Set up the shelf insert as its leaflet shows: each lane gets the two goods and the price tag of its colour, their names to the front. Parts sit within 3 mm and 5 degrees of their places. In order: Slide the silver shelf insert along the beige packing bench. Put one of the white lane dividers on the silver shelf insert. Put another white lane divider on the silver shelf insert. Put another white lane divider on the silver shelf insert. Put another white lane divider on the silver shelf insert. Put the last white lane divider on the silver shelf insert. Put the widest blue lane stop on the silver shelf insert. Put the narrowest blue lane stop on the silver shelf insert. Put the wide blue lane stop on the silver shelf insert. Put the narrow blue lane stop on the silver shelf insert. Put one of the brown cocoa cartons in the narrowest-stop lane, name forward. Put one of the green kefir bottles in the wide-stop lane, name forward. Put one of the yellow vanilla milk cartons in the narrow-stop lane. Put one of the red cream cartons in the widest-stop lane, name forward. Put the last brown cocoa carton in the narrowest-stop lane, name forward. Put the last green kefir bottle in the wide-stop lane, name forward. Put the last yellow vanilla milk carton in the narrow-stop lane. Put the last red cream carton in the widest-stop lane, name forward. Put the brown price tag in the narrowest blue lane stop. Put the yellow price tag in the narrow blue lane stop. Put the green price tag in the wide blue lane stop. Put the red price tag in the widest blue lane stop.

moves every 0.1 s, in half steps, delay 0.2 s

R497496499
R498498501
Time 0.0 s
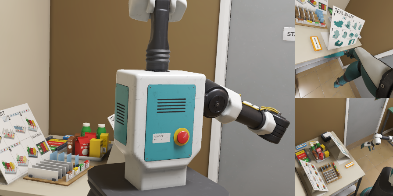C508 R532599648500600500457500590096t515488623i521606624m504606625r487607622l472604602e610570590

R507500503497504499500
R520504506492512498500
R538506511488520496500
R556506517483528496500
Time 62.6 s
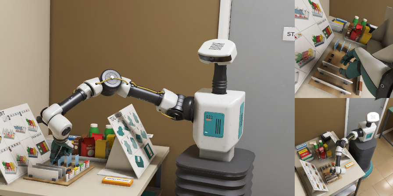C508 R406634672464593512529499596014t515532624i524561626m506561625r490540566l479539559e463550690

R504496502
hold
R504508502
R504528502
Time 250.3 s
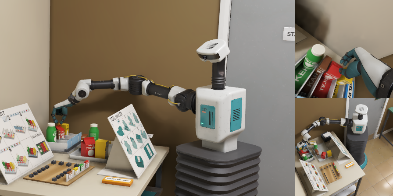C508 R383620800487599506403486519014t515532625i524561626m507561625r490540566l478539559e491564810

R509496499
hold
hold
R507496500499500498500t500501500
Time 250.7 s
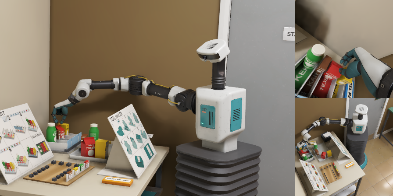C508 R384620800487599506403486519014t515532625i524561626m507561625r490540566l478539559e491565811

hold
R504496500498498497500
R504498500498498497500
R504498500498500497500
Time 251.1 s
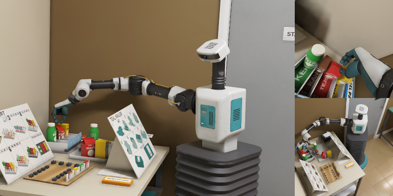C508 R384620800488599505403487519013t515533625i524561626m507561625r490540566l478539559e491564811

R504498500496500498500
R504498500496498498500
R504498500498498497500
R504502500498500497500
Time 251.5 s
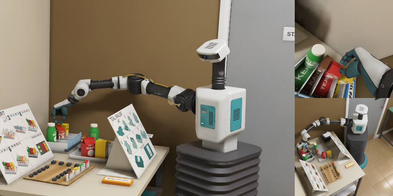C508 R383620800491600503402490518013t515533625i524561626m507561625r490540566l478539559e490563809

R504508500
R506518498
R506522498
R506516498
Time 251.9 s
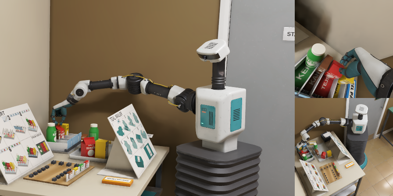C508 R383622800493600501402493518013t515533625i524561626m507561625r490540566l478539559e489562807

hold
hold
R509494499
hold
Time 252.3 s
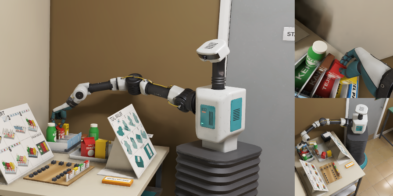C508 R383626800493600501402493518013t515533625i524561626m507561625r490540566l478539559e488563806

hold
Rt500506500i500494500m500495500
hold
Rt500506500i500493500m500494500
Rt500505500i500493500m500494500
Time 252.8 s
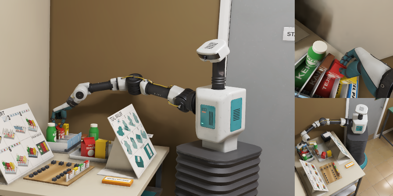C508 R383625800493600501402492518011t515534625i524560626m507560625r490540566l478539559e488563806

Rt500500499i500496500m500494500
Rt500506498i499496498m499497498
Rt501511496i498496497m499497497r500501498l501500498
Rt501513496m499497497r500500497
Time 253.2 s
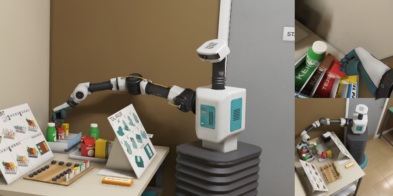C508 R383625800492600501402492518001t515538625i525554627m507555627r490540566l478539559e488563806

Rt501514496i499494498m500495498r500500497l501500497
Rt501514495i499493498m500493497r500500497
Rt502515495i498492498r500500497l500500498
R506494498t502516494i498492497m499492496r500500497l500500498
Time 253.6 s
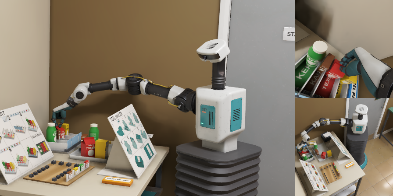C508 R383625800493600501402492518000t515539624i524554625m506555625r490540563l479540557e488563806

R509486499
R511478498501500502500t502518493i498491496m499491496r500501498l500501498
R511470498500500504500
R512470500t502520492i497490496r500501498l500501498
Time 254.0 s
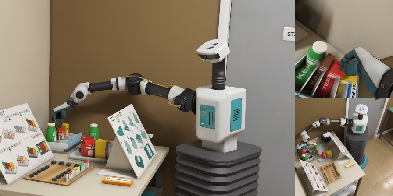C508 R383625800493600502402493518000t515539625i524553626m506554625r490540560l479540554e489563807

R511476498
R509486499
Rm499491495r499501498l500501499
hold
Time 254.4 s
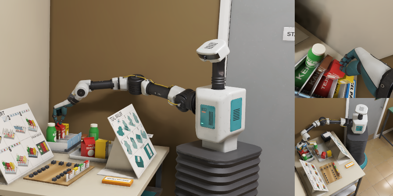C508 R384620800491600502402491518000t515540624i524553626m506554625r490541558l478541552e490563809

hold
R509494499501502502500
R509496499
R509496499501504502500
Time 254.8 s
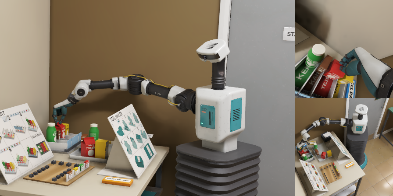C508 R384620800491600502402491518000t515540624i524553626m506554625r490542556l478542551e490563809

R509498499504504502500
R509496499504504502500
R509496499
R509496499501504502500
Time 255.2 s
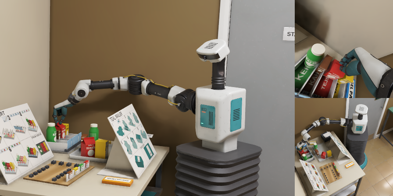C508 R384621800490599504403489521000t515540624i524553626m506554625r490542556l478542551e490564810

R507500500
R506504498503502501500
R507506500
R509506499
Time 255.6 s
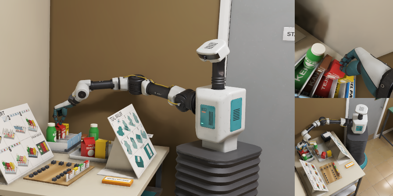C508 R384622800489599505403488523000t515540624i524553626m506554625r490542556l478542551e491564810

R509506499
R507502500
R506500498
R506498498
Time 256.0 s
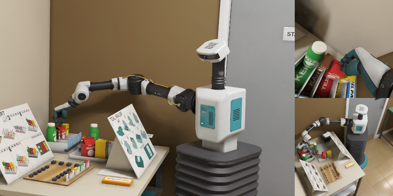C508 R384625800489599506403488523000t515540624i524553626m506554625r490542556l478542551e490564809

hold
R507498500
R507500500
R509502499
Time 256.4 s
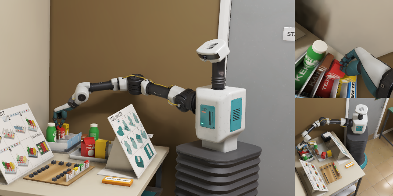C508 R384625800489599506403488523000t515540624i524553626m506554625r490542556l478542551e490563809

R508504497
hold
hold
R504494500500500500500
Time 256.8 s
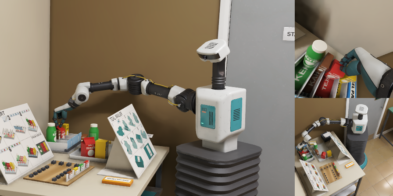C508 R384625800489599506404487523000t515540624i524553626m506554625r490542556l478542551e490563808

hold
hold
hold
R508496497
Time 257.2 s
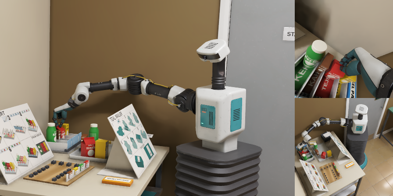C508 R384625800489599506403488523000t515540624i524553626m506554625r490542556l478542551e489563808

R507494500
R507494500
Rt504519493i497489496r500501499
hold
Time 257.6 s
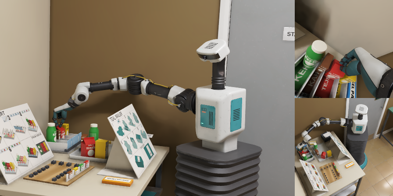C508 R384625801489599506403488523000t515540624i524553626m506554625r490542556l478542551e490563808

Rt503515495i498492497m500493497r500501500
Rt501505498i499497499m500498499r500499500
R506496498t500499500i500501500m500501500
Rt500497500i500503500m499503500
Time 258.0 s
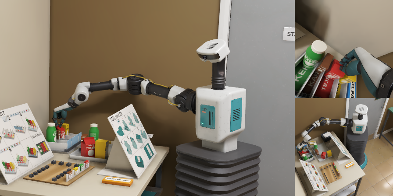C508 R384625801489599506403488523000t515540625i524553626m507554625r490543556l478542551e490563808

Rt500495500i500506500m500505500
Rt500493500i501510500m500507500r500499502l501498502
Rt500495500i499506499m500504500r500499506l500499503
Rt500498500i499502499r500499505l500498506
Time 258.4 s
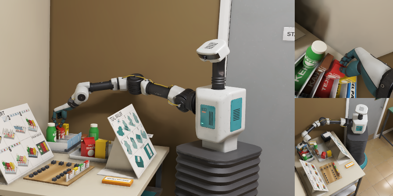C508 R383625800489599506403488523008t515535625i524558626m506559625r490541556l478542551e489563808

R507492500m500499500l500500504
R510476501r500501504l500500502
R512460500l501500502
R511466498l500500502
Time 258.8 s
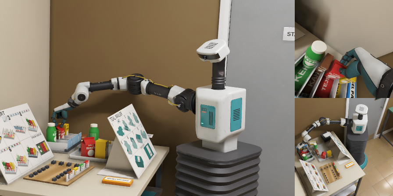C508 R384623801489599506403488523014t515532625i524562625m506561626r490540562l478540557e490563809

Rr500500502
Rl500500501
Rr500499501
hold
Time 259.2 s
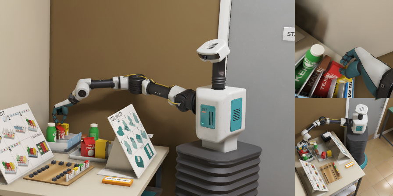C508 R384620800489599506403487523014t515532625i524562625m506561625r490541565l478540559e491563810

Rl501499501
R506492501503498498500t500501500i500499500
R504482500507496493500
R501480497509494492500
R499486498509492492500
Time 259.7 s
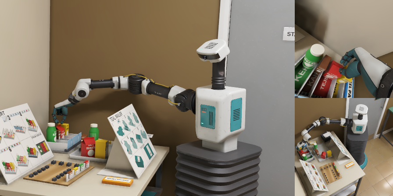C508 R384620801489599507403488522014t515532625i524562625m506561625r490540566l479539560e490562809

R500494500507492493500
hold
hold
hold
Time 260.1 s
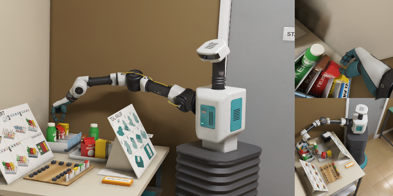C508 R383618801495599513402493517013t515533625i524561625m506561625r490540566l479539560e488558804

R509514499
R509532499
R507538500
R506526501
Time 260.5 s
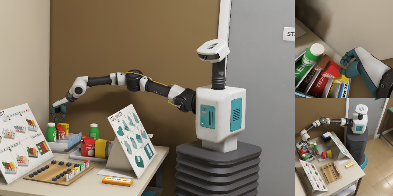C508 R383618801495599513402493516013t515533625i524561625m506561625r490540566l479539560e487558803

R507512500
hold
R506496498
hold
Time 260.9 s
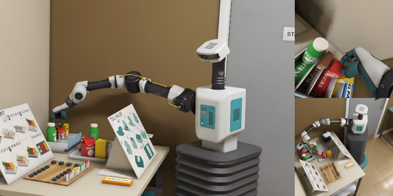C508 R383625801495599513402493516013t515533625i524561625m506561625r490540566l479539560e487560803

hold
Rt500506500i500496500m500495500
hold
Rt500506500i500495500m500494500
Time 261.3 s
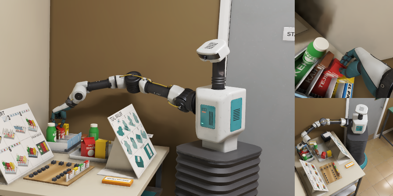C508 R383625801495599513402493516013t515533625i524561625m506561625r490540566l479539560e487560803

Ri500495500m500494500
Rt500500499i500495500m500494499
Ri500495500m500499499
Rt501510497i499498499m500496498r500500499l500500499
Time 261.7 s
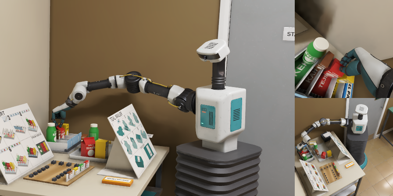C508 R383625801495599513402493516002t515538625i524556625m506555626r490540566l479539560e487560803

Rt501513497r500500498l500500498
Rt501513497i499498498m499496498r500500497l500500497
Rt501513496i499496498m499495497r500500497
Rm499493497r500500497l501501497
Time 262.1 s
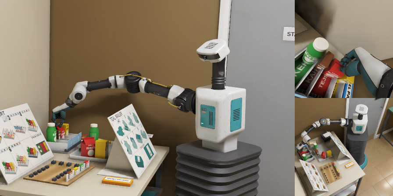C508 R383625801495599513402493516001t515538625i524554626m507554626r490540565l479539559e487560803

Rt501513495i499495498r500500497
Rt502515495i499494498m500492497l500501498
Rt502516494m499492496r500501498l500501498
hold
Rt502518493i498493497m499491495r500501498l500501498
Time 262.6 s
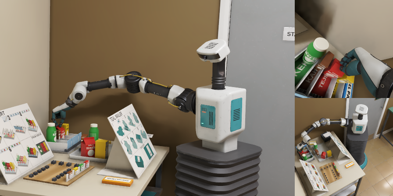C508 R383625801495599513402493516000t515539625i524554625m507554626r490540561l479540555e487560803

hold
Rt502520492i498492496m500490495r500501498l500501498
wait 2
R508488497i499493497r499501499
R510478494499500503500
R511470491
R512470492500502504500
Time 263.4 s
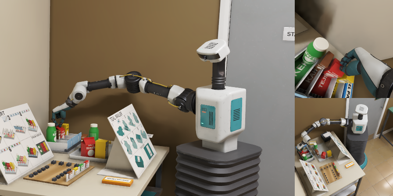C508 R383625801495599513402493516000t515540625i523554625m507554625r490542557l478542551e487560803

R510476496
R508486497
hold
hold
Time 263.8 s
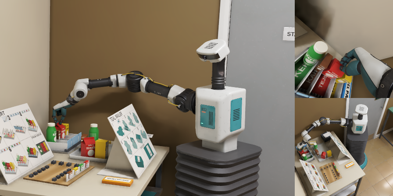C508 R384621800493599513402490517000t515540624i524554625m507554626r490542557l478542551e488559805

R507496500503500501500
R509496499
R508496497506500501500
R509498499506498501500
